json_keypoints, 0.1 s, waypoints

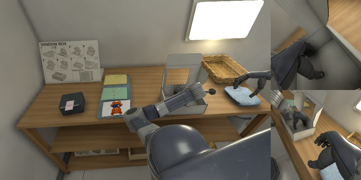R 440 -275 941, -13 32 -94, 81 57 8, 60, tips 15 9 125, 21 84 125, 5 84 126, -13 85 122, -28 87 109. L 535 -18 803, 13 -2 -99, -99 3 -13, 64, tips 15 -7 125, 21 -86 125, 4 -86 125, -13 -87 122, -28 -89 109. Base. Camera -43 299 1400, 76 -3 -65, -6 -100 -2
{"right": {"points": [456.0, -314.0, 1053.3, 407.4, -298.4, 937.6, 472.5, -252.5, 944.1], "thumb": [14.8, 9.1, 124.5], "index": [21.1, 83.8, 125.3], "middle": [4.5, 84.4, 125.6], "ring": [-12.7, 84.5, 121.7], "little": [-27.8, 86.9, 109.1]}, "left": {"points": [519.8, -16.0, 921.8, 493.2, -17.0, 797.4, 576.9, -19.8, 808.2], "thumb": [14.6, -6.5, 124.7], "index": [20.7, -86.1, 125.2], "middle": [3.7, -85.8, 125.5], "ring": [-12.7, -87.0, 121.7], "little": [-27.9, -88.5, 109.1]}, "base": [0.0, 0.0, 0.000]}

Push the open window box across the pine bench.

{"right": {"points": [457.1, -314.4, 1052.8, 407.6, -298.6, 937.3, 473.5, -252.0, 943.8], "thumb": [14.9, 9.0, 124.5], "index": [21.1, 84.0, 125.3], "ring": [-12.9, 84.5, 121.5]}, "left": {"points": [520.4, -15.1, 917.3, 495.1, -15.5, 792.7, 578.0, -18.5, 804.1], "thumb": [14.7, -8.1, 124.2], "index": [21.5, -86.4, 125.1], "middle": [3.4, -87.7, 125.3], "ring": [-12.7, -87.2, 121.7], "little": [-27.8, -88.1, 109.1]}, "base": [2.2, 0.0, 0.000]}
